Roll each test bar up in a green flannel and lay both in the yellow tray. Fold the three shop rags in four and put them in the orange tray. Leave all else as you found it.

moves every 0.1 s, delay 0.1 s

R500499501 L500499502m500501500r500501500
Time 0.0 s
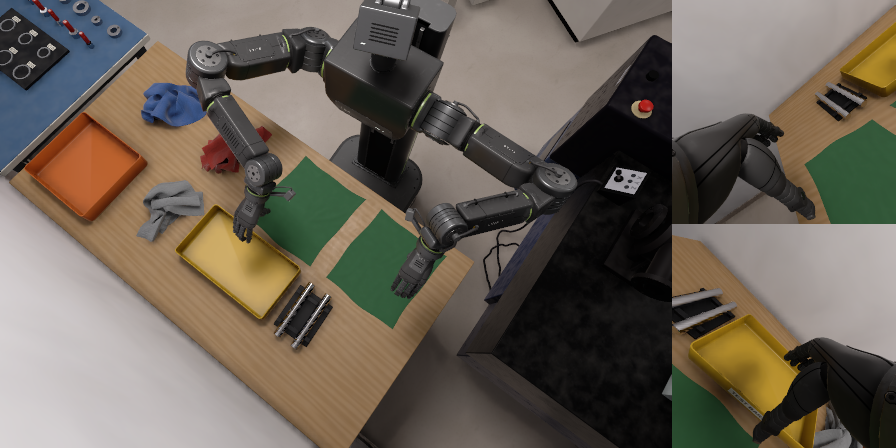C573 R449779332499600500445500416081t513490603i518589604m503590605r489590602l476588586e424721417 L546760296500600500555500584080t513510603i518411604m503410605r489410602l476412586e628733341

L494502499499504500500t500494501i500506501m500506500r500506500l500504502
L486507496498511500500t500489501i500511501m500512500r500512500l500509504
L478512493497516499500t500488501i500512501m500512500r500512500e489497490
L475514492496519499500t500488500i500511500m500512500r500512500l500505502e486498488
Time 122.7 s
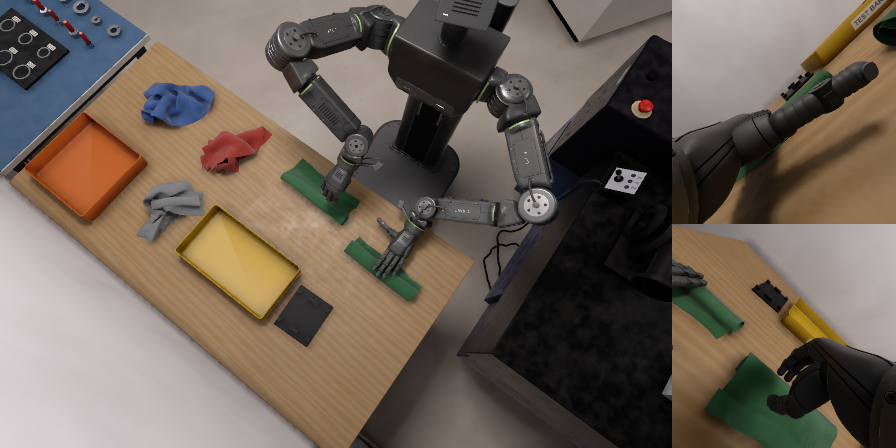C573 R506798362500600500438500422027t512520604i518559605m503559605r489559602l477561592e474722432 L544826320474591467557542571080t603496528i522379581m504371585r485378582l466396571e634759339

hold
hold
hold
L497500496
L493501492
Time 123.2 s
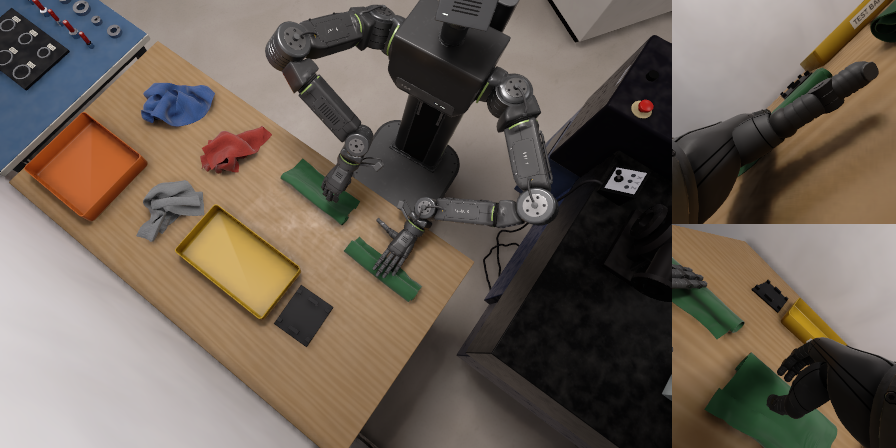C573 R506798362500600500438500422027t512520604i518559605m503559605r489559602l477561592e474722432 L544827320474591467556542571080t603496528i522378580m504371585r485377581l466396571e634759339

L491501489
L490501488e489499499
L490502488e489499499
L490502488e488499499
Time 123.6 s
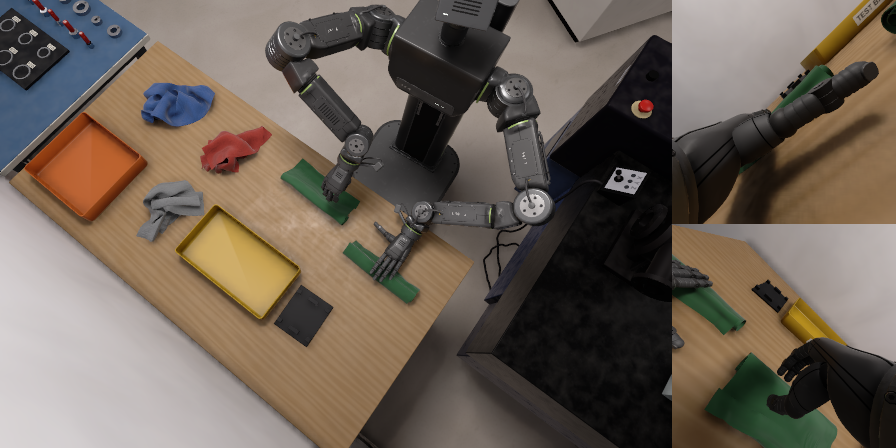C573 R506798362500600500438500422027t512520604i518559605m503559605r489559602l477561592e474721431 L541827316474591467557542571080t603496528i522378580m504371585r485378581l466395570e630759338

L490502488e489500499
L490502488e488501499
L490503488e488500499
L490503488
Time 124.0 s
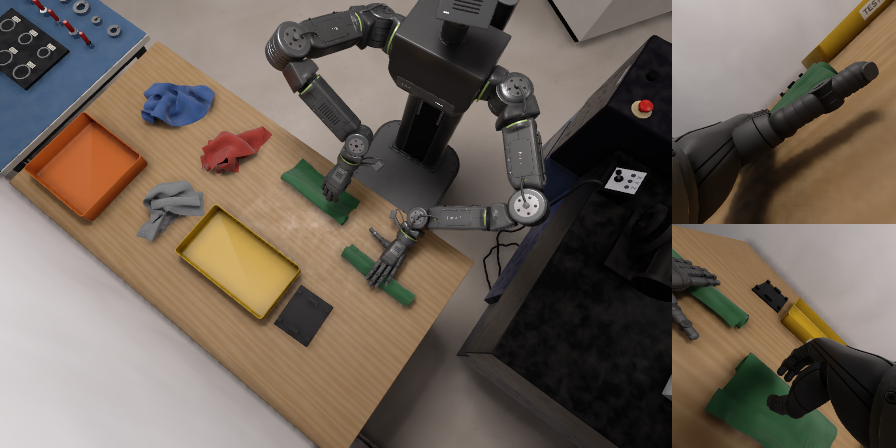C573 R506798362500600500438500422027t512520604i518559605m503559605r489559602l477561592e474721431 L537827311474591467557542571080t603496528i522378580m504371585r485378581l466395569e627759338

L490503488
L490503487
L490503487
L490503488
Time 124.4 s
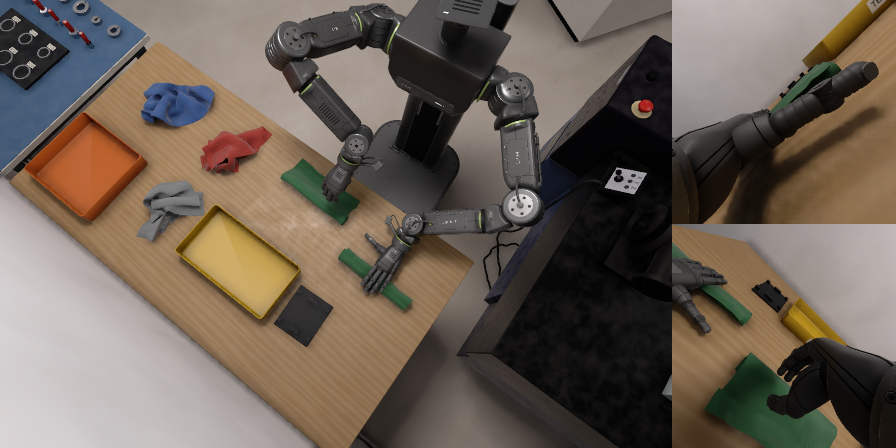C573 R506798362500600500438500422027t512520604i518559605m503559605r489559602l477561592e474721431 L534828307474591467557542571080t603496528i522378579m504371585r485378582l466395570e623759338

L490503488
L490503488
L490503488
L490503488
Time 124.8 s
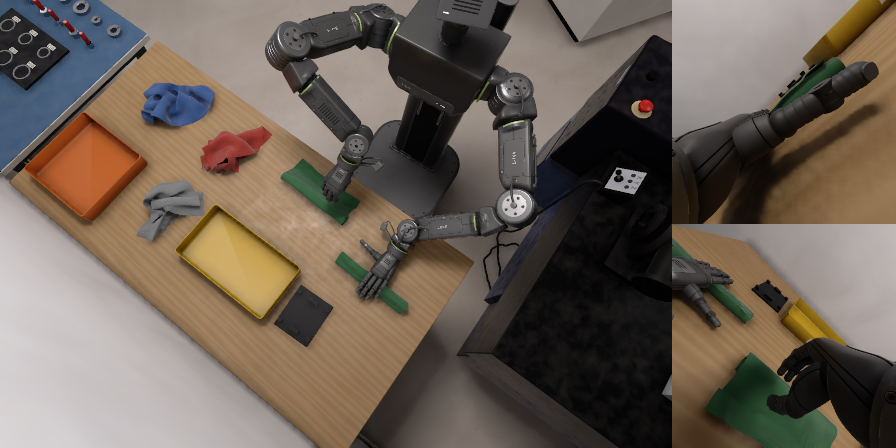C573 R506798362500600500438500422027t512520604i518559605m503559605r489559602l477561592e474721431 L531828303475591467557542571080t603496528i522378580m504371585r485378582l466395570e620760338

L490503488e486501501
L491503489
L494502492
hold
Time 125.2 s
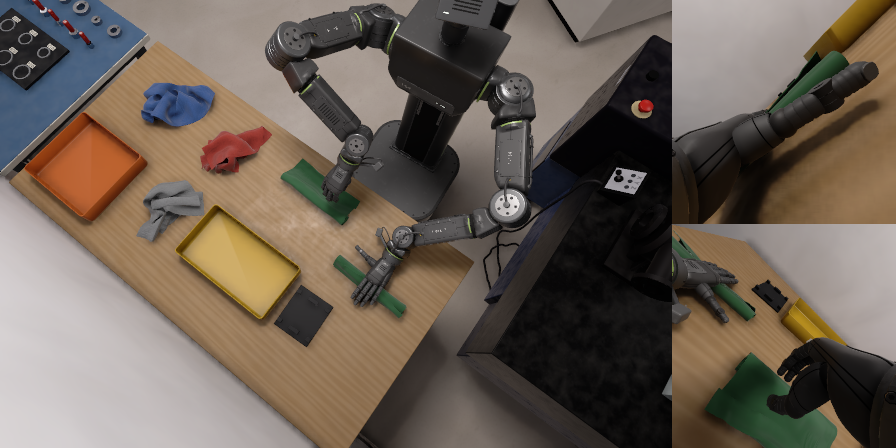C573 R506798362500600500438500422027t512520604i518559605m503559605r489559602l477561592e474721431 L527829298475591467557541571080t603496528i522378580m504371585r485378582l466396570e615760338

hold
hold
hold
L500494500
L500487500
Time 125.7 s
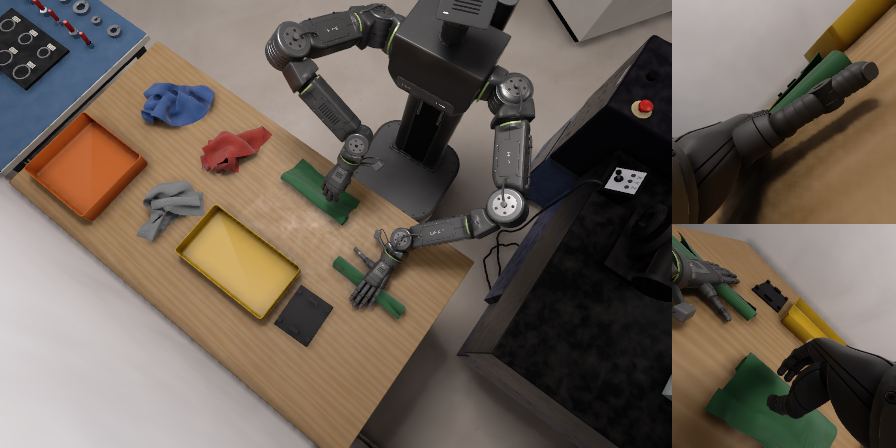C573 R506798362500600500438500422027t512520604i518559605m503559605r489559602l477561592e474721431 L526829297475591467557542571080t603496528i522378581m504371585r485378582l466396571e615760338

L501481500
L502478502
L507483509
L511488516e513490499
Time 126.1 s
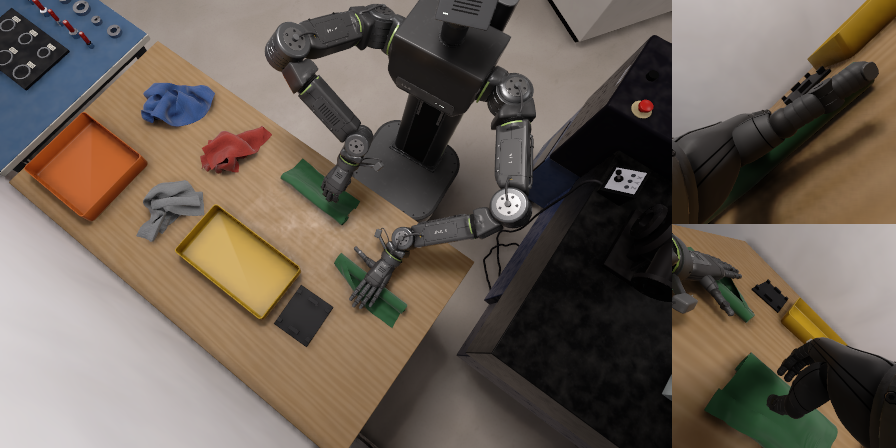C573 R506798362500600500438500422027t512520604i518559605m503559605r489559602l477561592e474721431 L527823297474591467557542571080t603496528i522379581m504371585r485378582l466396571e618756338

L516493520e515493499
L517494522e515493499
Re501500500 L518495522
L517497521
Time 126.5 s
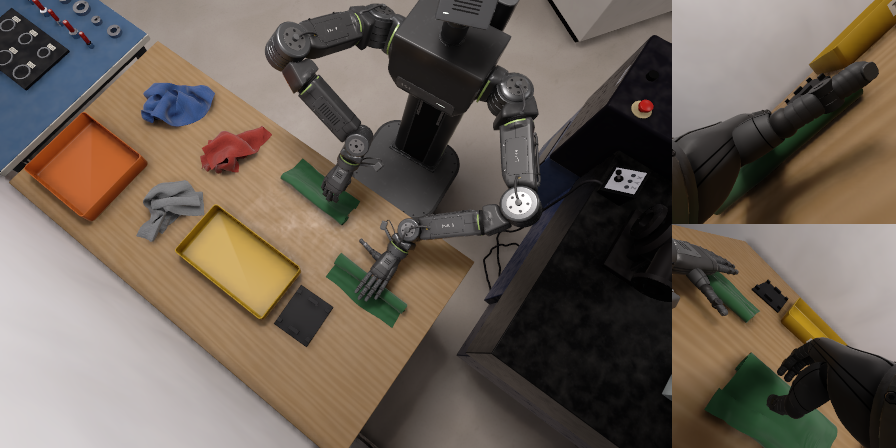C573 R506798362500600500438500422027t512520604i518559605m503559605r489559602l477561592e474721431 L531821303474591467556542571080t603496528i522379581m504371585r485378582l466396571e622754337

L512501515
L506508508
L501512504
L500513502
